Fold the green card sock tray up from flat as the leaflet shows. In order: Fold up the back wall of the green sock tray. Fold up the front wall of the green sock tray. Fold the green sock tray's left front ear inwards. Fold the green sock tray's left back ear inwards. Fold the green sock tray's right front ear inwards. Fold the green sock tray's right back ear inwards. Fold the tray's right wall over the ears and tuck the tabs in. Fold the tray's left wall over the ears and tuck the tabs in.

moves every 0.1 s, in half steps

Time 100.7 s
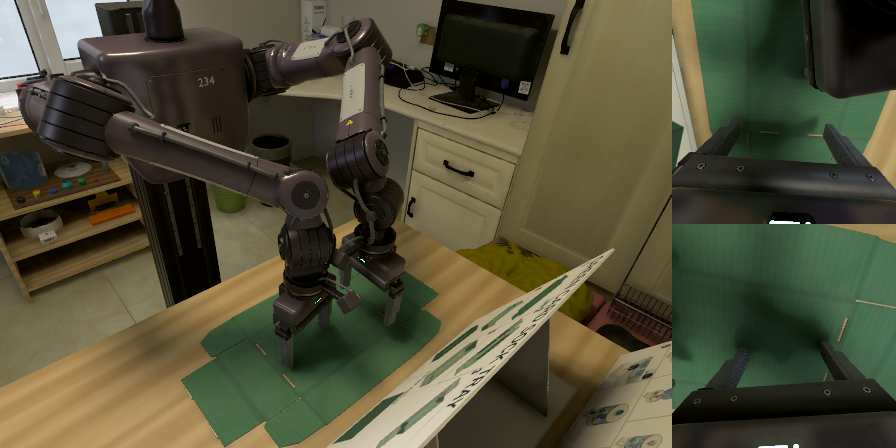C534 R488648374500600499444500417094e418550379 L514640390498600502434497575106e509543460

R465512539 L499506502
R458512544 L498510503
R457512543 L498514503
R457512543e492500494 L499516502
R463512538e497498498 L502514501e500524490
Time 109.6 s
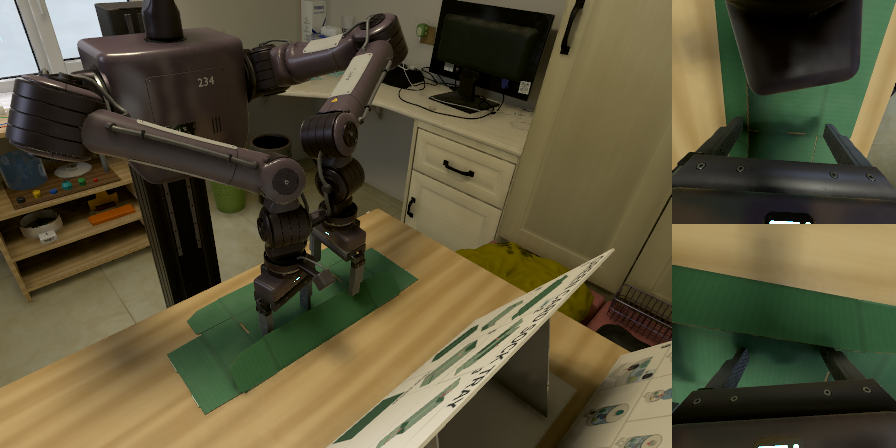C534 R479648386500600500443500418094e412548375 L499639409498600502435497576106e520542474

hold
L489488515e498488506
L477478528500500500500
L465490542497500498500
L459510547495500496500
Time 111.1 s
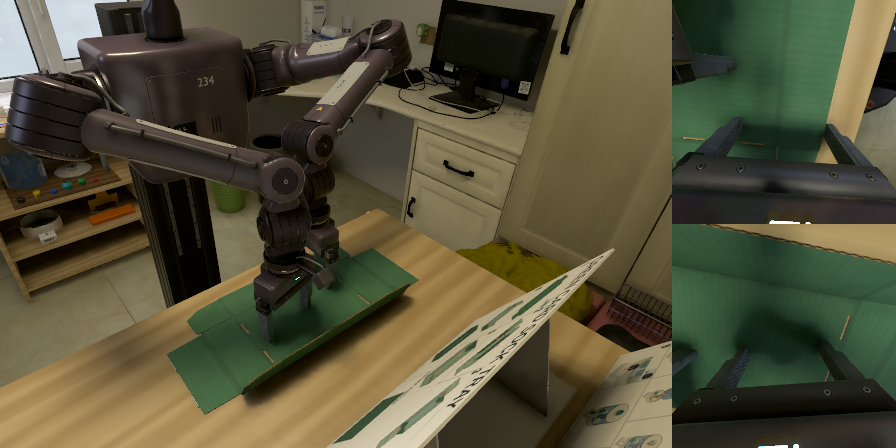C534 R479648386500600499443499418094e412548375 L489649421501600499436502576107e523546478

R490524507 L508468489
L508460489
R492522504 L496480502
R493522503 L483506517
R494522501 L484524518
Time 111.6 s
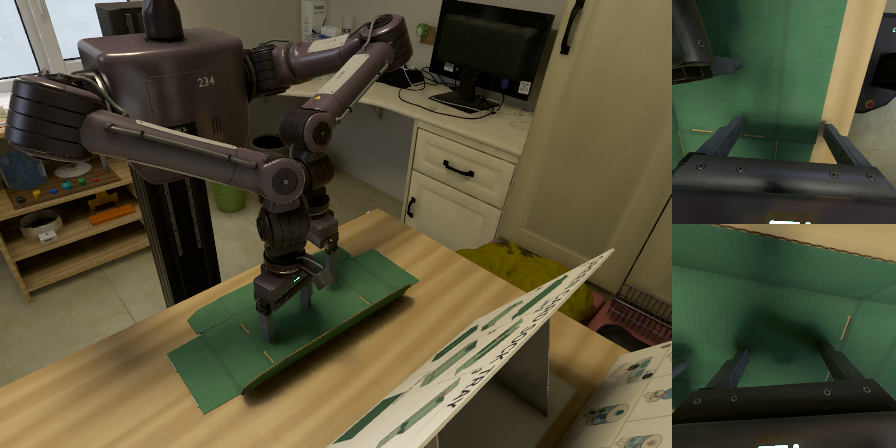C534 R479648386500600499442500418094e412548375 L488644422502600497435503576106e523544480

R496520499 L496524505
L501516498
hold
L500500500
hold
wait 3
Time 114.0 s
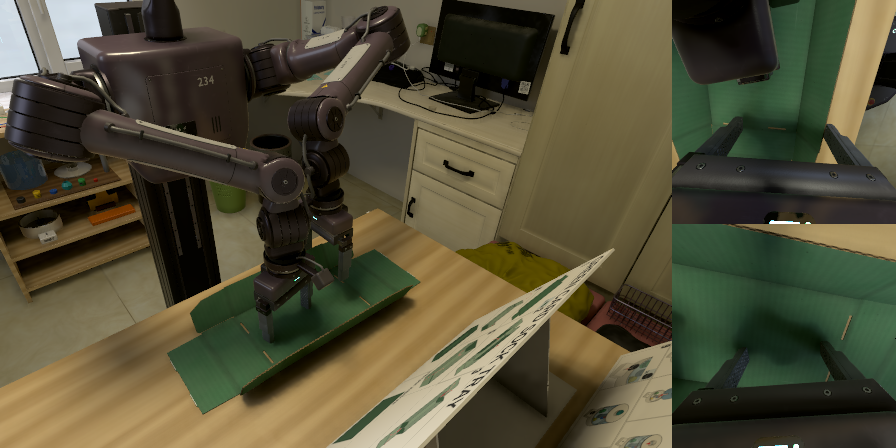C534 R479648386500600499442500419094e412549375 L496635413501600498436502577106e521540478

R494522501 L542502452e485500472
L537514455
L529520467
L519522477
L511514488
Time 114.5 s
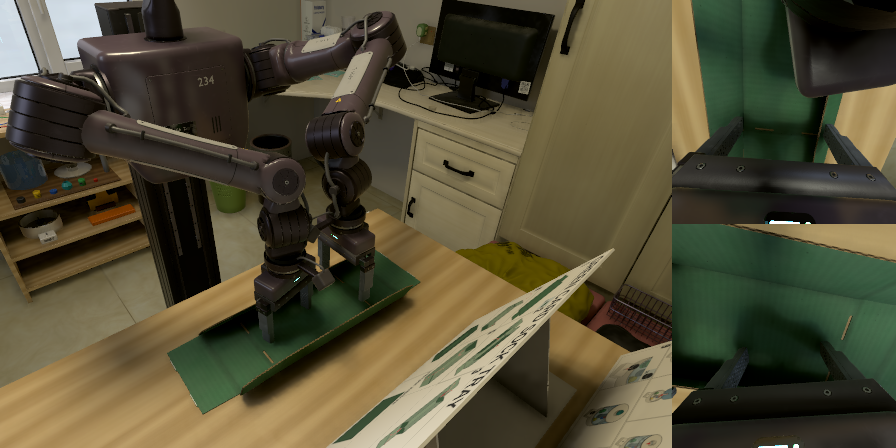C534 R479648386500600500442500419094e412549375 L505639402501600498436503577106e518542472

L504506495
hold
hold
L482494522498502496460
L465488549496502495460
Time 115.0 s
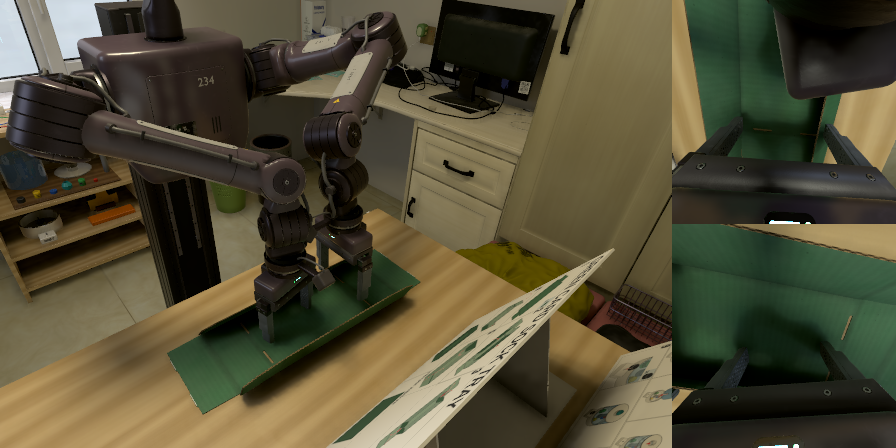C534 R479648386500600500442500419094e412549375 L502638405503600497437505577106e519542473

L472494573490502493460
L495506590487500491460e533494581
L517516589489500492460
L533524578490500493460
L538530564494500495472
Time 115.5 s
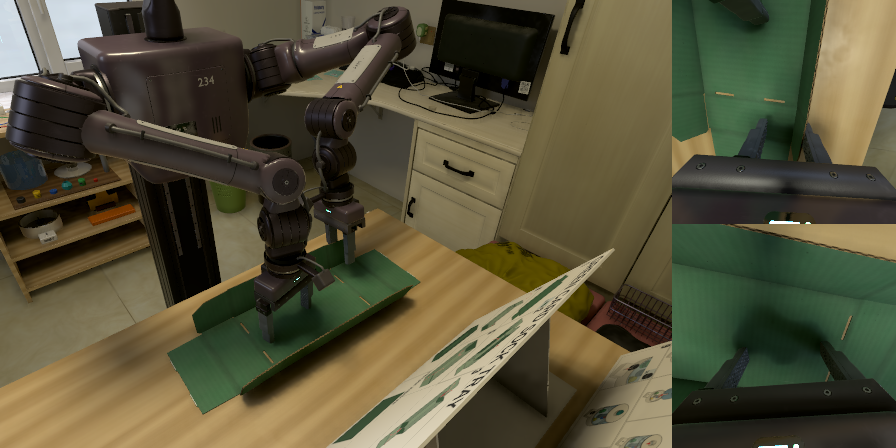C534 R479648386500600500442500419094e412549375 L505642427510598486438517576036e527542494

L535532547
L531524512
L525514479e497502480
Re516504509 L518506458
L509502453
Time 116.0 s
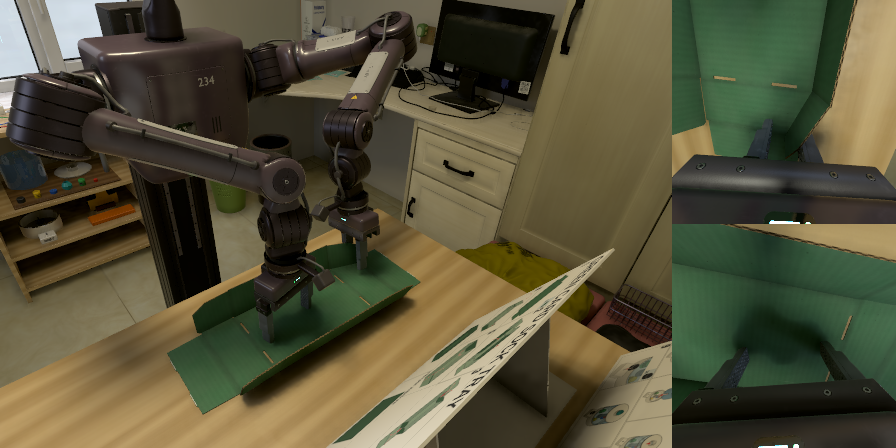C534 R479648386500600500442500419094e412548375 L512646425511598486438518576030e529544498

L498500452502500501500
L488500452505500504500
L482500453508500506500
L477502454511500508500
L467502464513500509500
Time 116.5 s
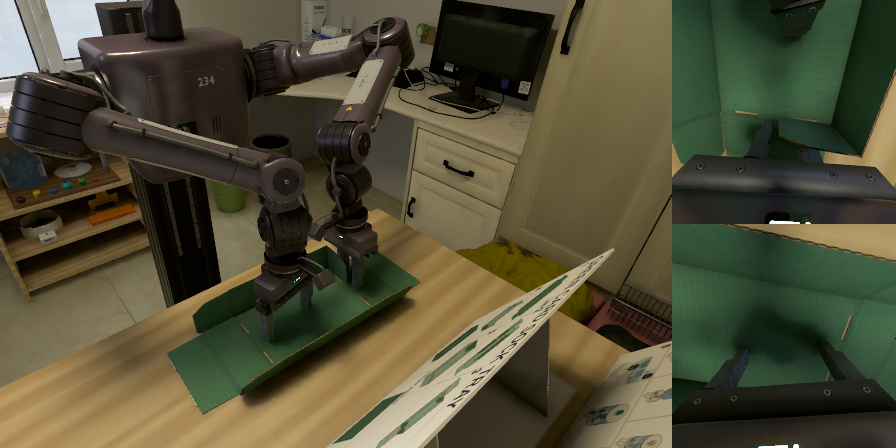C534 R479648386500600500442500419094e412548375 L508647413505600493437509577029e525545483

L466496475511500508540
L496474482507500507540
R494520501 L530452482505500506540
L556438481505500504540e486470495
L567436479505500504540e483470490
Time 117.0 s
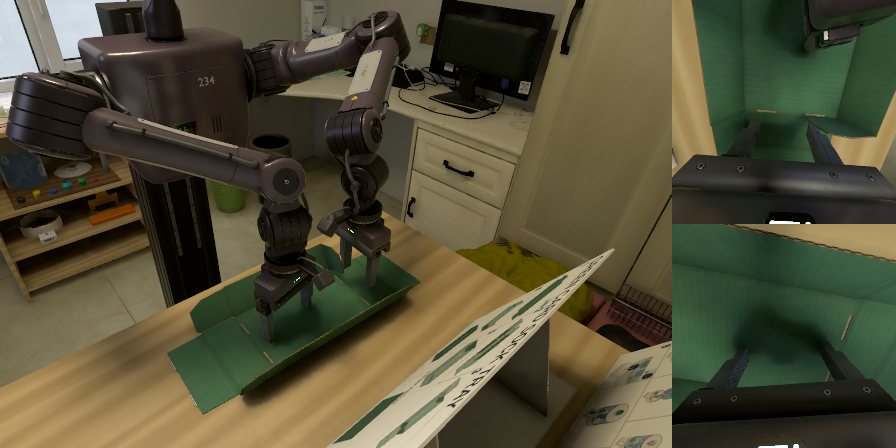C534 R479648386500600500442500419094e412548375 L511638408500600500437500578061e521542477

L581450477505500504531e483482483
L590468478e483494473
L580488481502500501500
L561508487502500501500
L527538500505500504500
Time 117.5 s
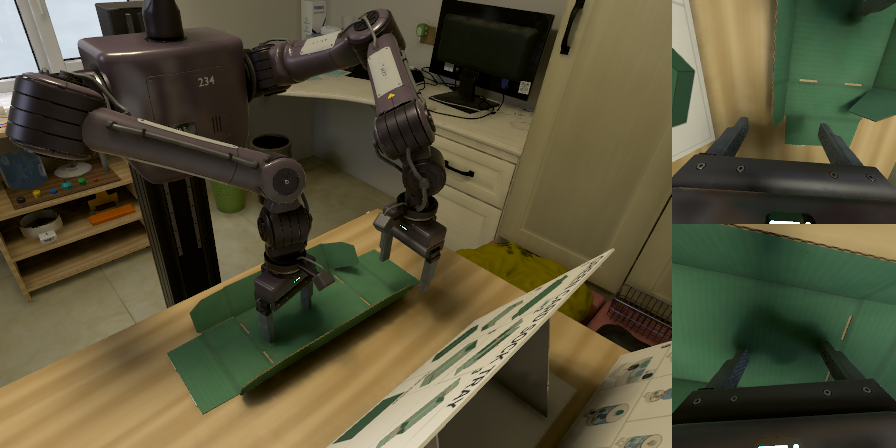C534 R479648386500600500442500419094e412548375 L533632402497600503437496578092e517540471

L498562513508500506500
L481562523511500508500
L474550533513500509500
L467532543
L461518551498500499503
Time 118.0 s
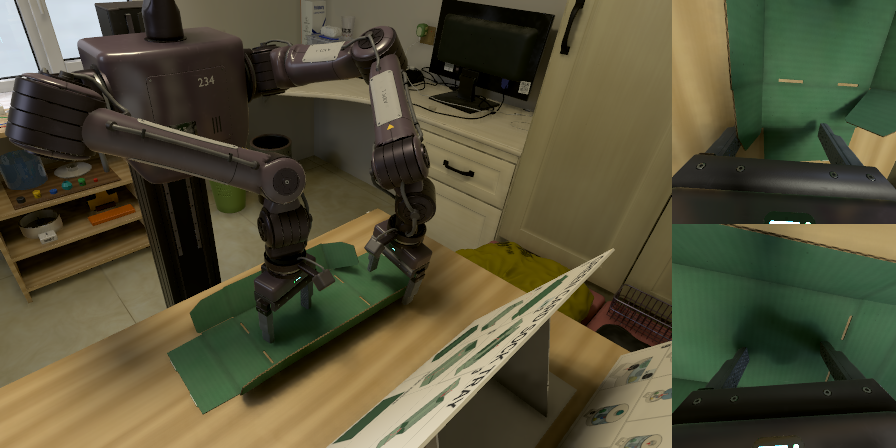C534 R479648386500600500442500419094e412548375 L526645411491599511438485577092e519548470

L462508546490500493500
L461508534487500488508e525490558
L455508507487500488500e511492530
L450504481489500492510
L445504463494500495500
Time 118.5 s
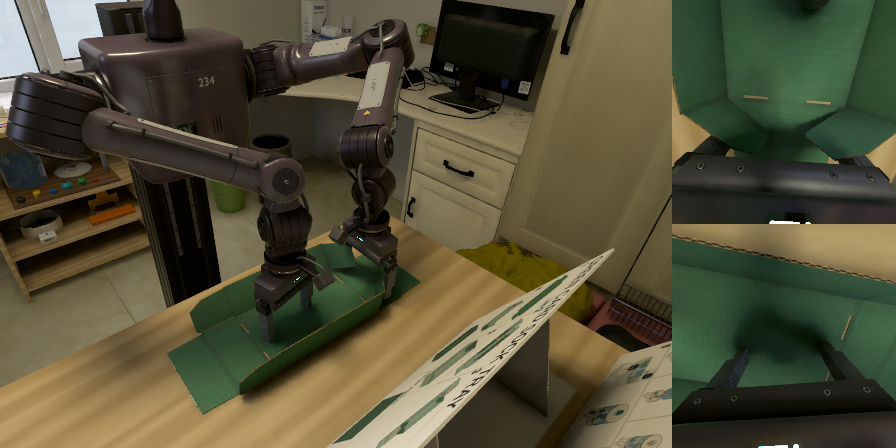C534 R479648386500600500442500419094e412548375 L514647414500600500437500578110e524546481

L444504458
L452504461
L462504468
L477508481
L492512494
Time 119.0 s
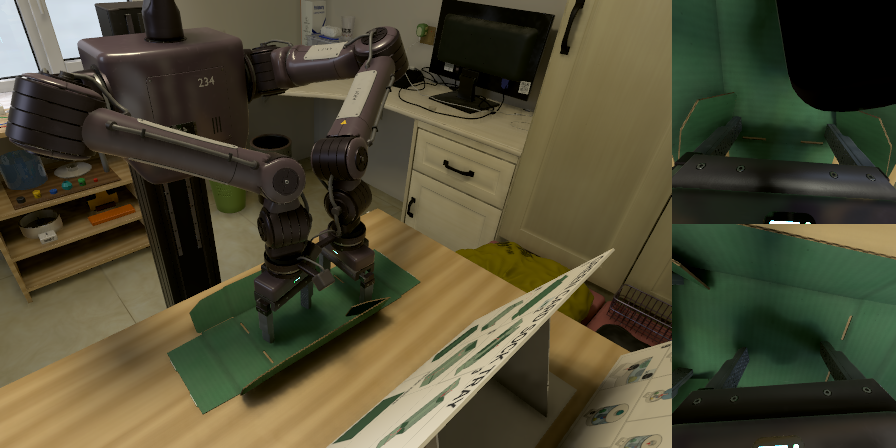C534 R479648386500600500442500419094e412548375 L505648406500600500437500578110e520548472

L498514499
L498520499
hold
hold
R494486501
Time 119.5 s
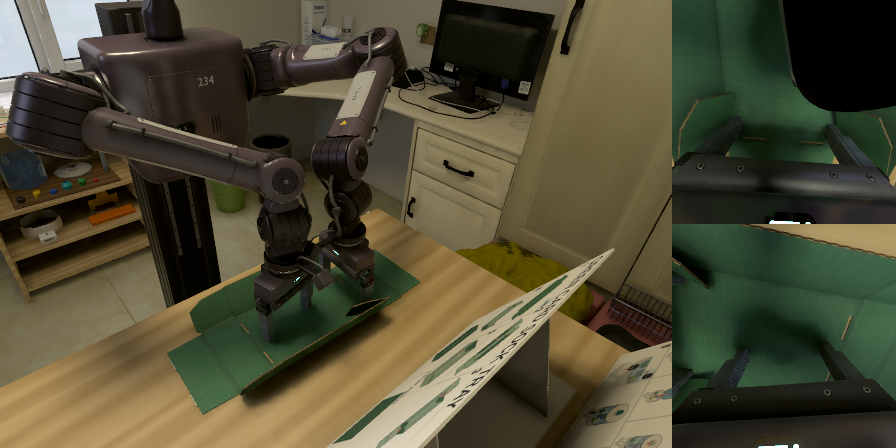C534 R479648386500600499442499419095e412548375 L505648406500600500437500578110e520548471

R494448501498498503486
R497410498499496502500
R488396496499488502473e476438510
R463418486500466500500e457442501
R441450475500444500484e438456490
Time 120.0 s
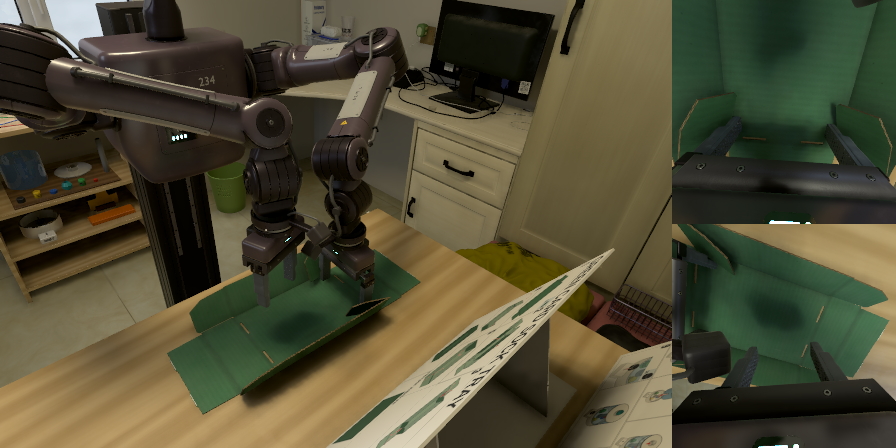C534 R475628385499600498453498412068e405536376 L505648406500600500437500578110e520548471

R431478470503434500500e432470485
R429492471503432500500
R428502480500430500500
R428508490500430500500
R425514505500430500500
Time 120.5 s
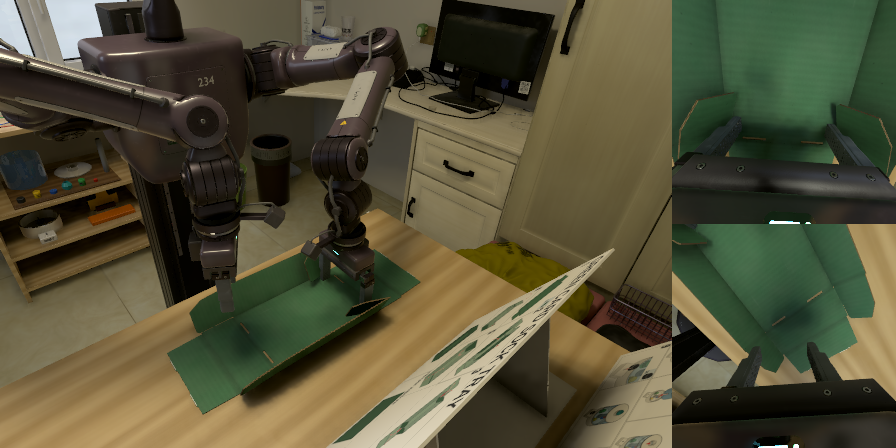C534 R453626380501600499523499403059e385530372 L505648406500600500437500578110e520548471

R423520521497432500500e441492497
R430524529496438499500e447492499
R444526526497448498487e459506495
R469546512494470495500e480530483
R495566496490492493471e508548476
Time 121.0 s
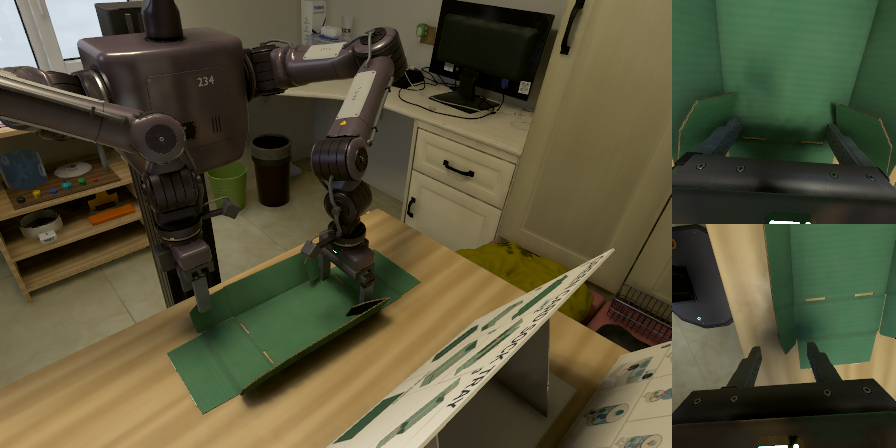C534 R439634385504600495563494422059e372532370 L505648406500600500437500578110e520548471

R512566484487500491500
R520552475485500489500e514538483
R528532468489500492500e513540485
R537516462
R542508466
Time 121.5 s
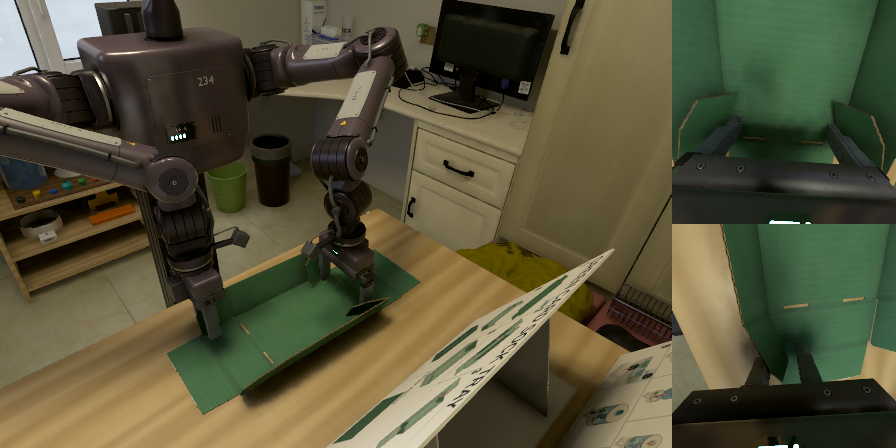C534 R445646378511598486562482424031e377542365 L505648406501600500437500578110e520548471

R545502478
R547500492502500501500
R549500501505500504500
R549502508508500506500
R550502516511500508500
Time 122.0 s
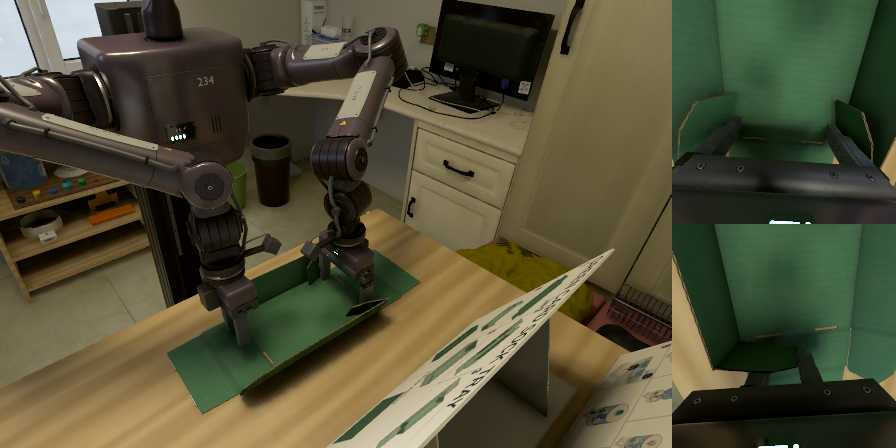C534 R460646376508599491563488423030e389544366 L505648406501600500437500578110e520548471

R542502528512502511500e562504517
R532496528510502510540e550502516
R520474500508500506540e522490511
R510452465506500505540e501478508
R505438442506500505540e494474508
